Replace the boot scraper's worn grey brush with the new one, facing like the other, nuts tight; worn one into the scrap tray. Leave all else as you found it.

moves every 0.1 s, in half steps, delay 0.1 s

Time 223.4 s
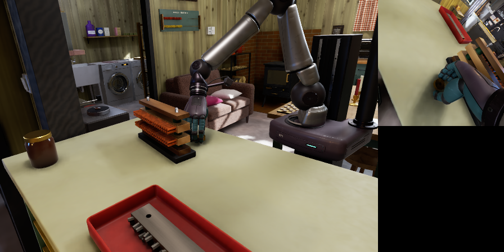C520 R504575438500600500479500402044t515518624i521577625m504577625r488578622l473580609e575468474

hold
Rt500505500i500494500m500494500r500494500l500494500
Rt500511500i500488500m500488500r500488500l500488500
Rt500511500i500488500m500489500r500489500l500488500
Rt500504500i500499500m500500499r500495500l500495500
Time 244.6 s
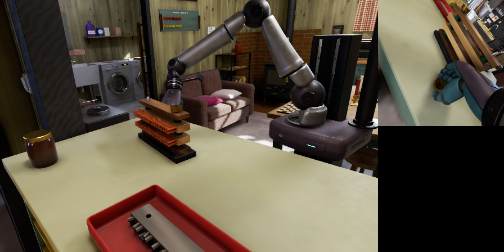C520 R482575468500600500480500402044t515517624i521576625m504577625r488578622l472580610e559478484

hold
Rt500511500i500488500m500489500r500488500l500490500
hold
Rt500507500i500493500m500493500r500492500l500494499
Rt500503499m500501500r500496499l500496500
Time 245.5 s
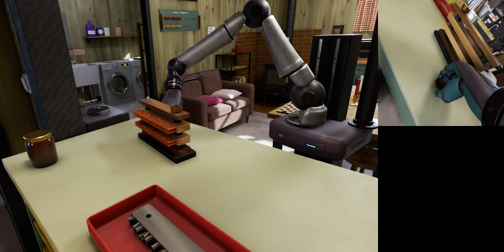C520 R482575468500600500480500402025t515528623i521569625m504568624r488566622l472568609e559478484

R503476501i500487497r500498500
R503460501m501496499l500498500
R502436499t502515496r500498500
R499408498
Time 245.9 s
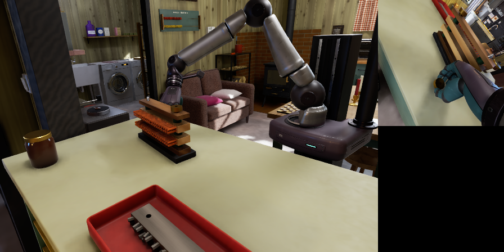C520 R482569468500600500480500402025t515528623i522568625m504567624r488564622l472566609e561477483

R495384494
R490370489
R483368479
R472372469
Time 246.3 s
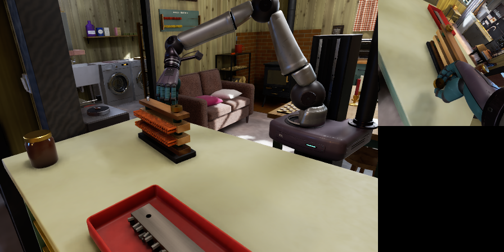C520 R480549466500600500479500402025t515528623i522568625m504567624r488563622l472566609e566473480

R458388454
R441412437
R430444427
R425474423
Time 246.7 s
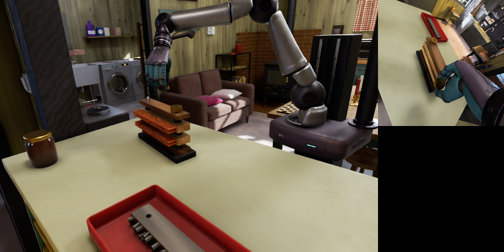C520 R471532457500600500480500402025t515528623i522568625m504567624r488563622l472566609e560476477

R435498434
R455516453
R476520474
R490518489
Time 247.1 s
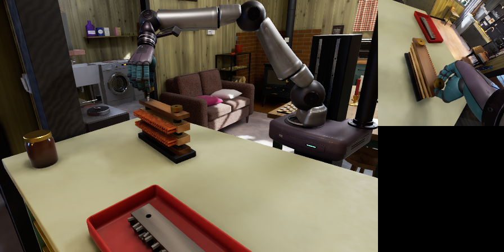C520 R461534448501600500480500402025t515528623i522568625m504567624r488563622l472566609e551481475

R498512496
hold
hold
hold
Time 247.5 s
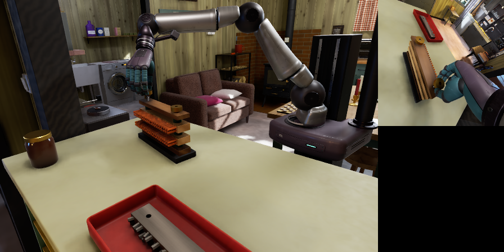C520 R461536447500600500480500402025t515528623i522568625m504567624r488563622l472566609e551482475

hold
R503500501
R501504502t503516496i499487497m500495499
R501506502
R501506502
R503506501
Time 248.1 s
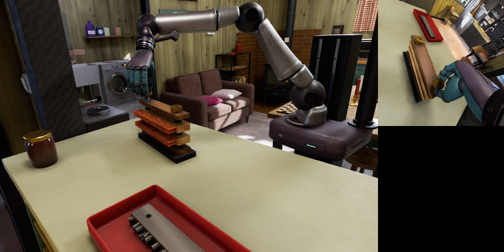C520 R461536447500600500480500402024t516528624i521568626m504567625r488563622l472566609e550482475

R503506501
R504504500501500502500
hold
hold
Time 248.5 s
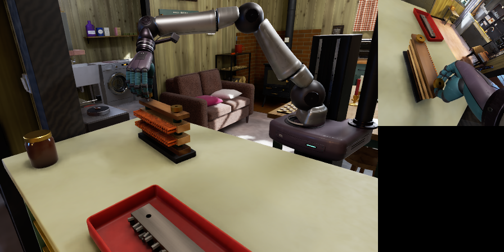C520 R461538447500600500479500402025t516528624i521568626m504567625r488563622l472566609e551482475

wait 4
R504498498
hold
hold
R504500498
R504504498500504500500
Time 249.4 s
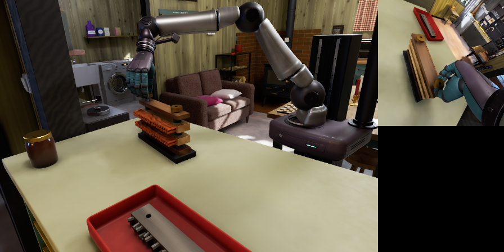C520 R461538447500600500479500402025t516528624i521568626m504566625r488563622l472566609e551482475

R504504498500524500500
R504502498500548500500
R504500498500578500500
R504500498500598500500
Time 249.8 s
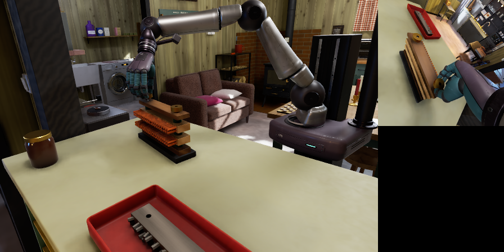C520 R461538447500600500463500407025t515527624i521567626m504566624r488563622l472566609e557477473

R505500497500612500500
R505502497501616502500
R505500497501614502500
R504502498501610502500
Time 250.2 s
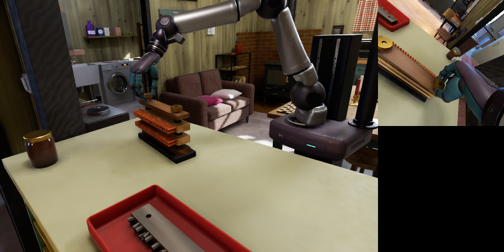C520 R461538447501600500415501448024t514527624i521567626m504566625r488563622l472566609e570469463

R504502498501600502500
R504500498501586502500
R504500498501558502500t505517495m500496498
hold
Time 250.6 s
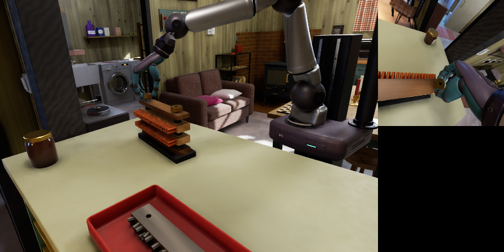C520 R461538447500600500400500502024t514527624i521567626m504566625r488563622l472566609e575468453

R504500498500512500500
hold
hold
hold
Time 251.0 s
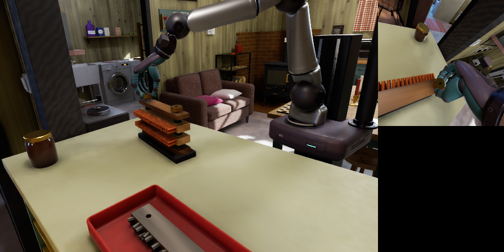C520 R461538447500600500401500511024t514528624i521568626m504567624r488563622l472566609e575468452

R496500500t503510498i499493498m500497499
R488498497500498500500t501502500i500499500m500499500
R475498481500494500500t500499500i500502500m500502500r500502500l500502500
R460498464500488500500t500498499i500505500m500505500r500504500l500504500
R448500465500486500500t501496499i500509500m500509500r500512500l500511500
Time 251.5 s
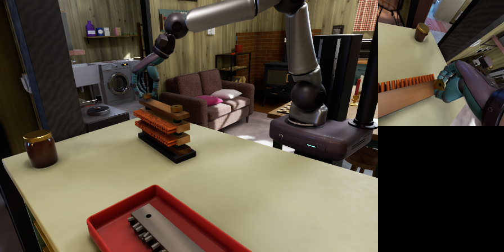C520 R459538445500600500400500509032t513521625i521568626m504567624r488564622l472567609e572470451

R439500483501484502500t502497499i500508500m500508501r500511500l500513500
R444500513501484502500t501496500r500510500
R459498535499484503500m500503501
R487498551498484501500r500502500l500501500
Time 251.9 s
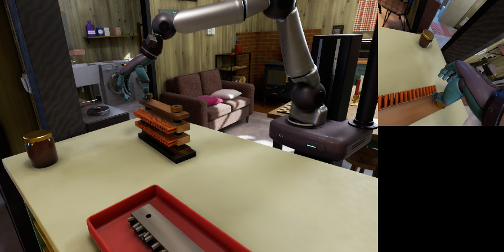C520 R449539443500600501400500499045t517516624i521577626m504576625r488577622l472580609e563474452

R512498557500484500500t497499500
R539500544500482500500t495497500
R558502523500482500500
R561502489500482500500t497492501
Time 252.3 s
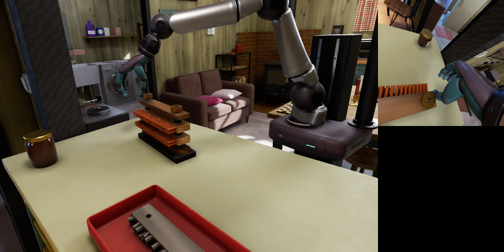C520 R450538451500600500401500490041t514521624i521577626m504577625r488578622l472580609e566472458

R553500462500484500500t499493501
R529500444500484500500t501495501
R504500438500484500500t503498501
R475498448500484500500t504500500
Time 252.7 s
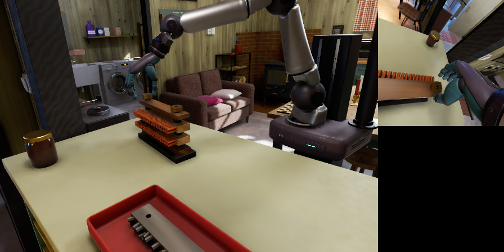C520 R458539445500600500402500480050t512512625i521577626m504577625r488578622l472580610e570470458

R456498468500484500500t503503500
R447500496500484500500t502504500
R453500522498484501500t500505500
R472500544498484501500t499504499
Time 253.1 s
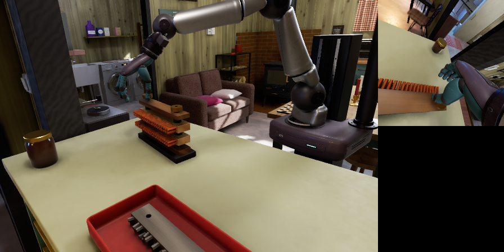C520 R451539439500600501404500470048t517514625i521577626m504577625r488578622l472580610e562474459

R495498558498484501500t497503499
R523500553500484500500t496500499
R548500539500482500500t495496500
R562500508500482500500t497493501
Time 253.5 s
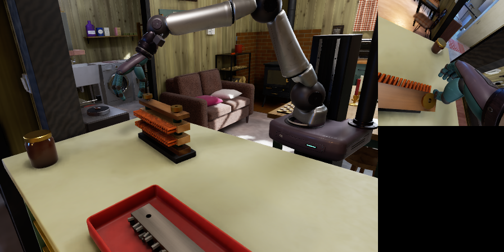C520 R450539448500600500408500462039t515523623i521577626m504577625r488578622l472580610e562473464

R562500481500482500500t500492501
R545500454500484500500t502493501
R523500438500484500500t504496501
R493498439500484500500t505499500
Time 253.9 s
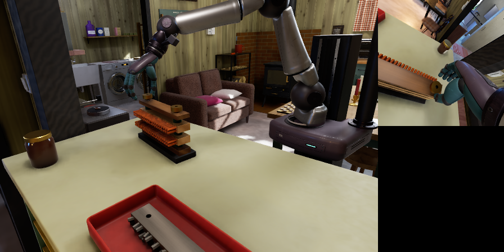C520 R458539445500600500412500452049t511513624i521577626m504577625r488578622l472580610e568471465

R468498451500484500500t505503500
R451500481500484500500t503504500
R450500506500484500500t500504500
R461500534498484501500t499504500
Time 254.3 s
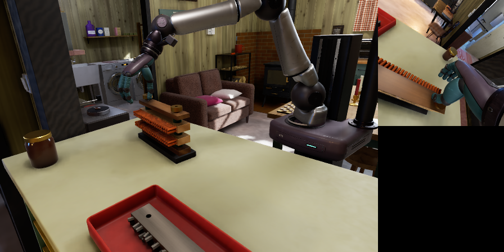C520 R453539437500600501417500444048t518514625i521577626m504577625r488578622l472580610e560475464

R480498552498484501500t496503500
R508500558500484500500
R536500552500484500500t495496500
R558500528500484500500t497493500
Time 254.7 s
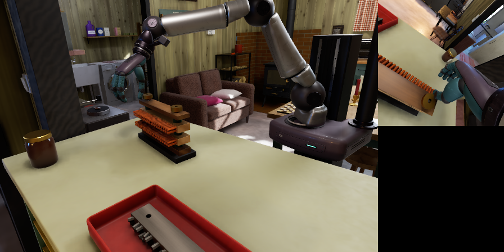C520 R450539444500600500423500436039t515523624i521577626m504577625r488578622l472580610e558476469

R566500499500484500500t500492500
R556498469500484500500t502494500
R539500448500484500500t504496501
R511500439500484500500t505500501
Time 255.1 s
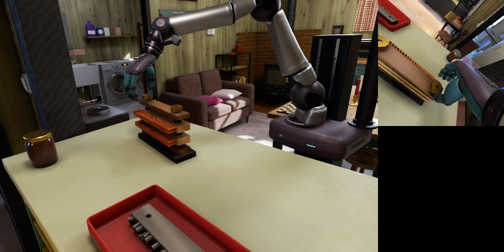C520 R459539444500600500429500429049t511513624i521577626m504577625r488578622l472580610e564473470

R484500443500484500500t505503500
R461500465500484500500t504505500
R448500489500484500500t501506500
R454498520500484500500t499505500
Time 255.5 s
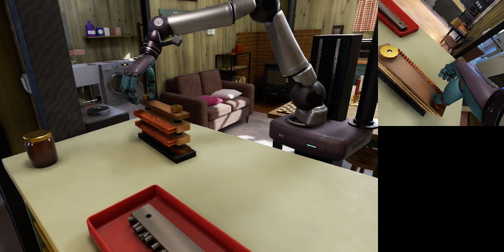C520 R456539435500600501437500423048t518514625i521577626m504577625r488578622l472580610e557477469

R467498542498484501500
R495500558498484501500t496501500
R520500559500484500500t496498500
R548500544500482500500t497494500
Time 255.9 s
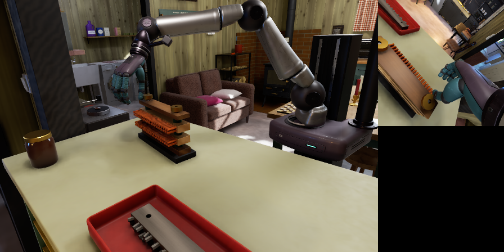C520 R451539441500600500444500417039t515524624i521577626m504577625r488578622l472580610e552481473

R564500518500482500500t500492500
R566500486500484500500t502492501
R556498460500484500500t505495501
R530498441500484500500t505499501
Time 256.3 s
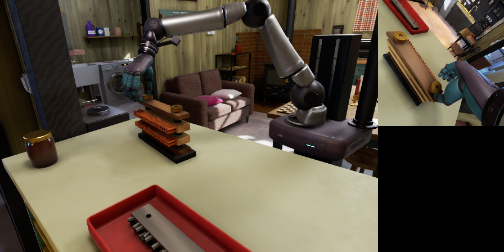C520 R460540444500600500453500412049t511513624i521577626m504577625r488578622l472580610e558476474

R502500439500484500500t505502500
R471500454500484500500t503505500
R453500476499484498500t501504500
R450500506500484500500t499504500
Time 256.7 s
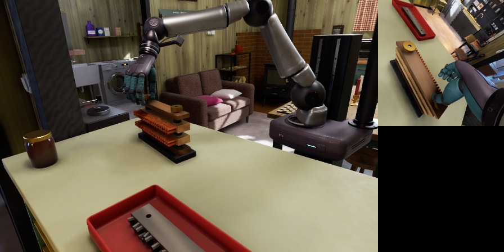C520 R460540434500600500462500407048t518514625i521577626m504577625r488578622l472580610e552480472

R457500531500484500500t497502500
R480500552500484500500
R505500562500484500500t496498500
R534500557500484500500t498496500
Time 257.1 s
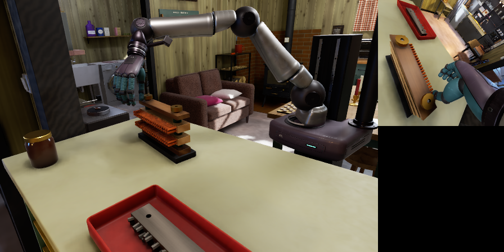C520 R453540438500600500471500404041t515521624i521577626m504577625r488578622l472580610e546486474

R555498545500484500500t500494500
R552496530t502494500
R535496519t503496500
R517498512500498500500t502499500
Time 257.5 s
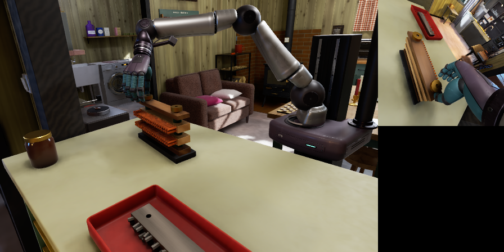C520 R460540446500600500479500402047t513515624i521577626m504577625r488578622l472580610e551482478

Rt501501500
Rt501502500
hold
hold
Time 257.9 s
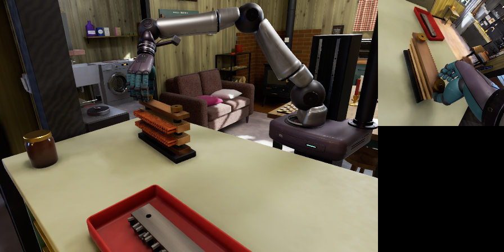C520 R461540447500600500480500402046t515516624i521577626m504577625r488578622l472580610e551482478

R499498494
R499498485
R513498472
R527498458
R525496446
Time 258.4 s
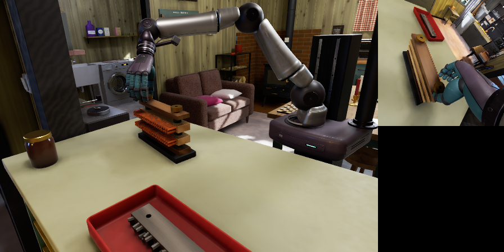C520 R462540443500600500479500402048t514514624i521577626m504577625r488578622l472580610e552481477

R510498438t501503500
R480498445t500505500
R456500463t499506500
R443500496t498505500
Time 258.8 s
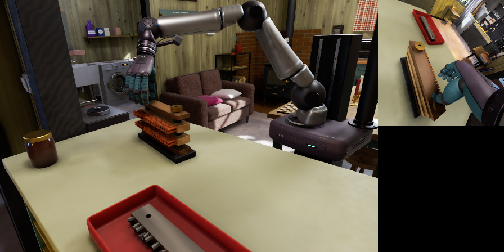C520 R461539434500600500480500402045t518517625i521577626m504577625r488578622l472580610e550482473

R448500525t497502500
R470500550t498500500
R496498562t498497500
R527498556t499496500
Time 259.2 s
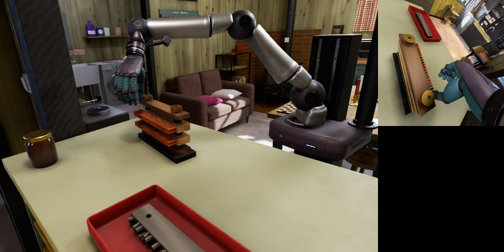C520 R454540440500600500480500402041t514521624i521577626m504577625r488578622l472580610e544488475

R551498538t501494500
R562498504t502494500
R560498473t504497500
R539498446t505499500
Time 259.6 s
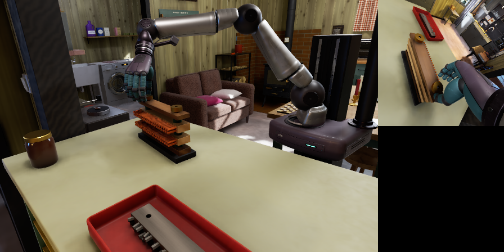C520 R462540443500600500479500402050t512513624i521577626m504577625r488578622l472580610e552481477

R515498433t504502500
R479500437t503504500
R450500455t501506500
R435500493t499503500
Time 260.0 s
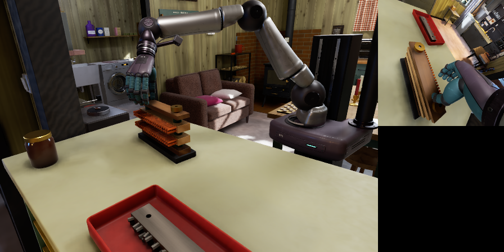C520 R461540433500600500480500402047t517515624i521577626m504577625r488578622l472580610e550483473

R437498530
R461498563t498500500
R494498576
R535498568
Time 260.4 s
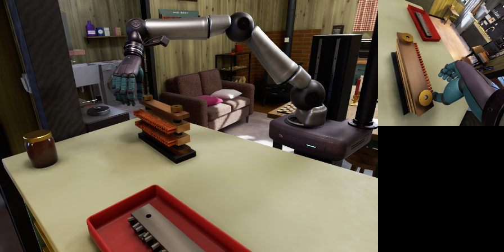C520 R452540440500600500480500402046t515516624i521577626m504577625r488578622l472580610e543489475

R561498548
R557498526
R536498514
hold
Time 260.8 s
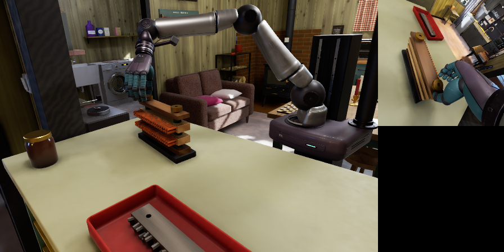C520 R461540447500600500480500402046t515516624i521577626m504577625r488578622l472580610e551483479

R505498502
hold
hold
hold
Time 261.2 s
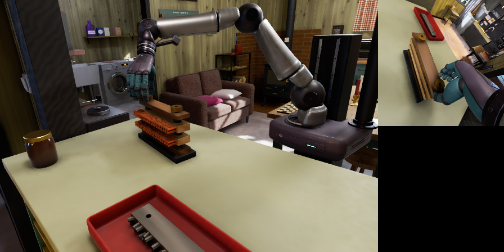C520 R461540447500600500480500402046t515516624i521577626m504577625r488578622l472580610e551482479

hold
Rt500512500i500488500m500488500r500488500l500489500
hold
Rt500511500i500492500m500493500r500493500l501490500
Rt501508498i500496499m500499499r500496500l501495500
